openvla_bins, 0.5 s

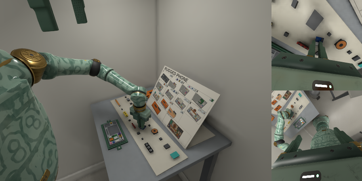R -119 -125 248, 8 86 50, -5 50 -86, 110. L 32 202 810, 8 87 49, 78 25 -57, 11. Base. Camera 603, -8 -86 -50

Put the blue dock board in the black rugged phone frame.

128 128 128 128 128 128 255 106 104 120 129 137 133 17 128 128 128
